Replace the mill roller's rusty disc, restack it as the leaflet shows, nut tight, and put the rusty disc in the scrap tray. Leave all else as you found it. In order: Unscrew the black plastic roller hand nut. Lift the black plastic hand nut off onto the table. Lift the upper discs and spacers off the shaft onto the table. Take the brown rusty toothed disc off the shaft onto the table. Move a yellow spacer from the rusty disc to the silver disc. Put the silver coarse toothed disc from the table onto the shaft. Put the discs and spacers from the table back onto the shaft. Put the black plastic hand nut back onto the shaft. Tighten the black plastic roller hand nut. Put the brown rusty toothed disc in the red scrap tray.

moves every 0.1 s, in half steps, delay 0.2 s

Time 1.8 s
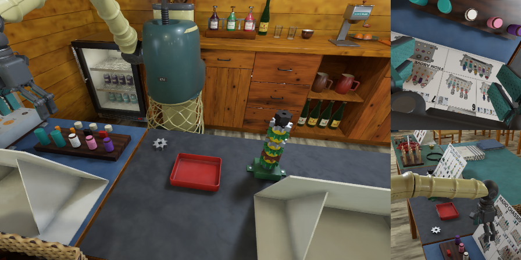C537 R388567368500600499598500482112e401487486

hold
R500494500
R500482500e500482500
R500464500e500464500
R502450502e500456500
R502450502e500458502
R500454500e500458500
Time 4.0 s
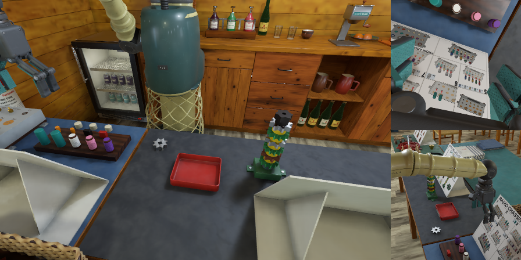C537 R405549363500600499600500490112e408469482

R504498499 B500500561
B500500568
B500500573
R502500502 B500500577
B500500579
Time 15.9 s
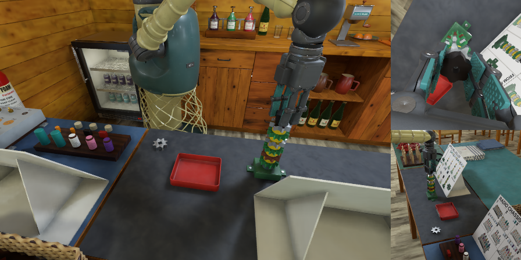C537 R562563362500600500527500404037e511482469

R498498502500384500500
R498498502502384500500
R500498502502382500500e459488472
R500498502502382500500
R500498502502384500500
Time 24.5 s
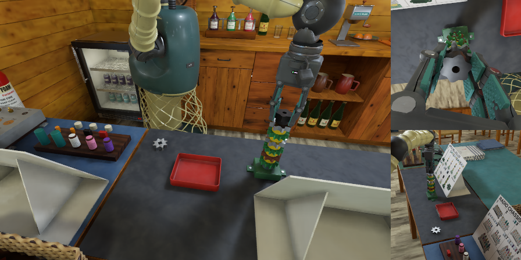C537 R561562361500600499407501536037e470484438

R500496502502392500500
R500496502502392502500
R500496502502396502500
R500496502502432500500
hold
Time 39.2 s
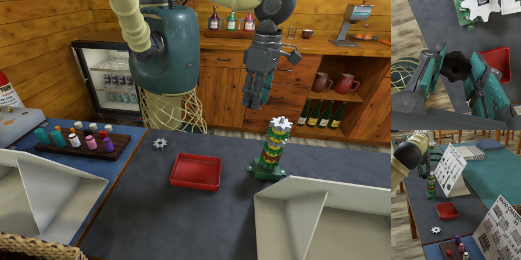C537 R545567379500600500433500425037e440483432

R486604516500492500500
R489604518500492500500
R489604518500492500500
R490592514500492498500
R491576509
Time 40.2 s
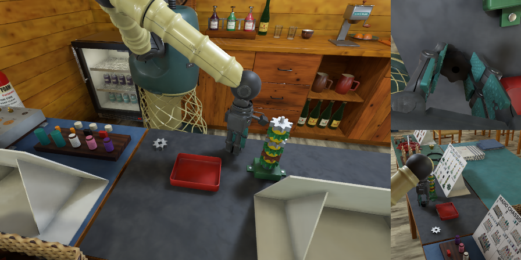C537 R540613385501600500442500418045e442496423

hold
R500500500
hold
hold
R500474502500500500503
R502450502498502498505
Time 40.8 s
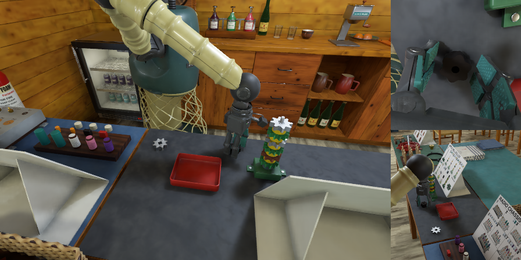C537 R540613385501600500442500418060e442496423

R506436501491506493500e477468520
R510440499482510487504e474458526
R514452496473514480500e479444537
R518464497466518475503e493434550
R520472499461520471500e513424563
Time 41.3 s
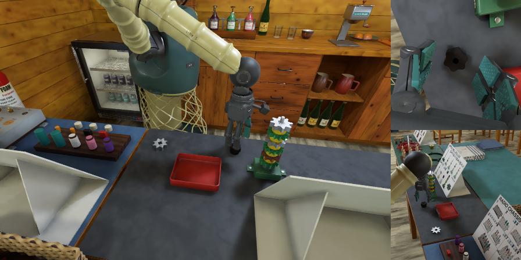C537 R541600385508599490438497422069e437486429

R520474499463520471503e540418577
R514478498468516476500e559422582
R510482499473514480500e571432584
R510486499475512481503e568448573
R510486499477512483500e543472544
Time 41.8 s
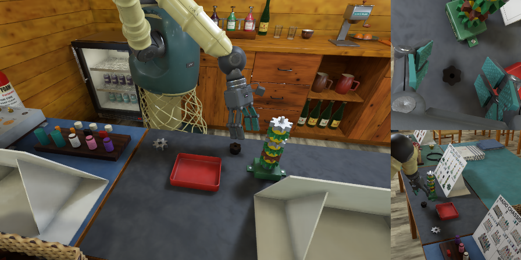C537 R546593384526587457424491436076e448466449

R512486500478512485500e505498503
R512486500477512483500e471522466
R514484498475514480503e458538448
R518478495468516474500e472544446
R520476497464518473503e493542455
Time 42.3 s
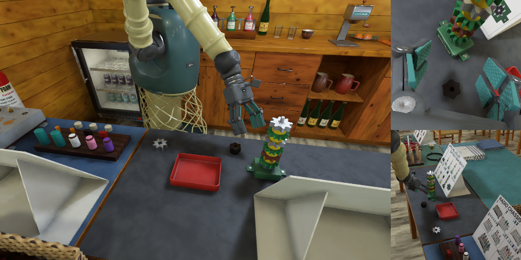C537 R549589384533570437416491447081e447467448

R520474497461520471500e515538463
R514478498466516475500e526532474
R510484499475512481500e526522482
R504492499486508488500
R502496502493504495500
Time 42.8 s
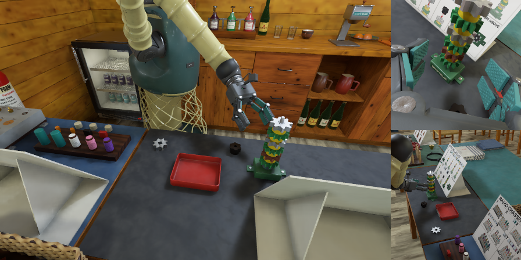C537 R553583383534539415407498462085e450475440

hold
hold
hold
R507504481
R516508459500500500496
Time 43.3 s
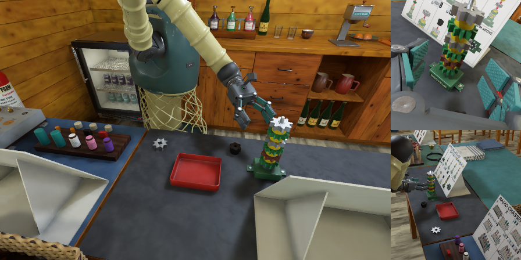C537 R553582383533534412406500465085e451476439

R524512442
R528512431500500500493e517528477
R526510433e515530478
R522510442e514526484
R516506457e510520488
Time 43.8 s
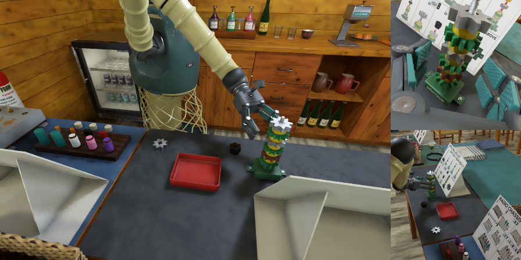C537 R559585369533534412406500465078e456482435

R512502470e507512491
R506500487e503506495
hold
hold
R500498500500500500460
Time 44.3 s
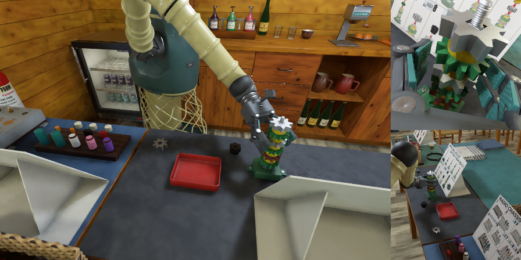C537 R562586360533534412406500465078e458485433

R500500500500500500460
R500500500500500500460
R500500502500500500460
R500500500500500500490
R500500500500500500490
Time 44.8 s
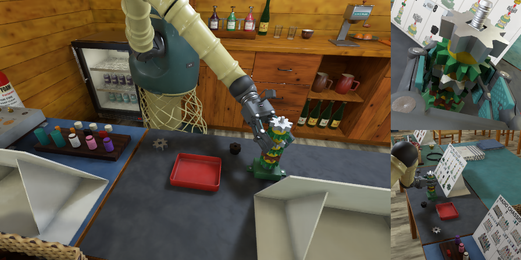C537 R562586360533534412406500465057e458485433

R500500500500500500490
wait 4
R500484500
R500464500
R500440502
R500426502e477464524
R500422502e476464526
R500426500e478464530
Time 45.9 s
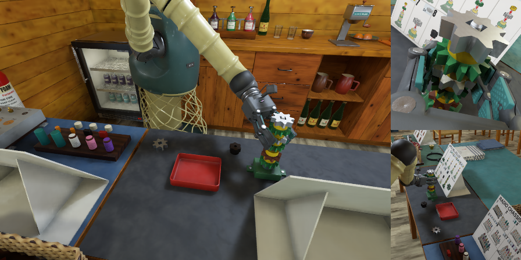C537 R562578360533534412406500465057e455479437

R500424502e482464529
R500422502e482464529
R500424502e484468531
R502430502e488472530
R512440502e500478524
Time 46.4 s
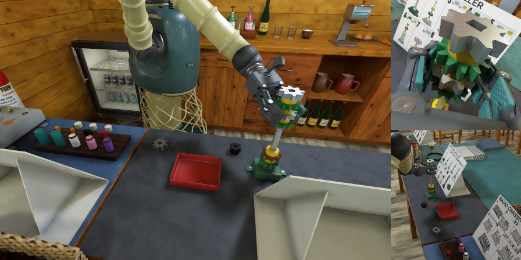C537 R562559360533534412406500465057e449470445

R525452504
R545474505
R562490507
R570506508498502500500
R568520508e568524496
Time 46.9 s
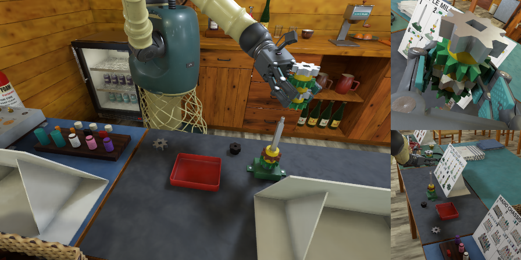C537 R569547360533535412406500465057e456467450

R556540508500502500500e561532487
R541560504e556536484
R531578503498502498500e553544478
R523594507e551550474
R519598505500502500500e551554474
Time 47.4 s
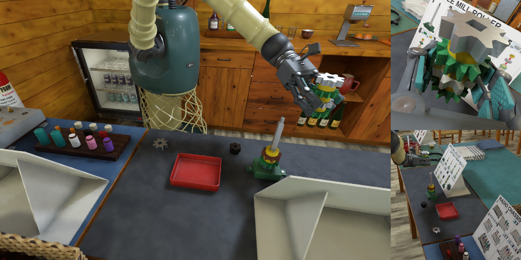C537 R585559361531534411406500467057e474476446

R515598504500504500500e551556474
R515600504500504500500e551560476
R517600504e551562478
R517598504500502500500e550564480
R515592504500504500500e546564481
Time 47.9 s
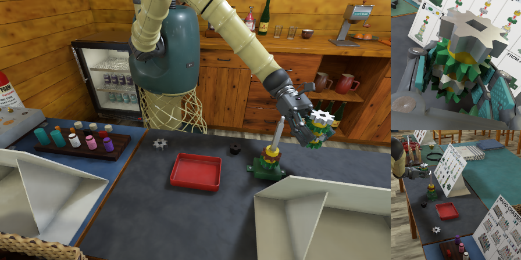C537 R590587362528534410405500470057e487492440

R511576504e536554486
R507558503e525540490
R501538504e515528492
R499522504
R498510502
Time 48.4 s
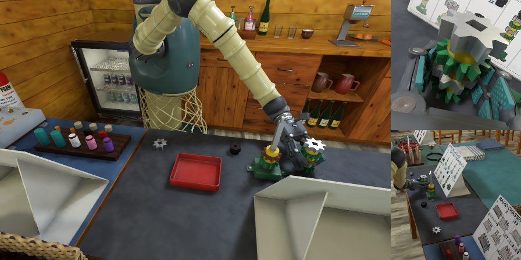C537 R594609362526534410404500472057e496505436

R500500502
hold
hold
R500502502500500500521
hold
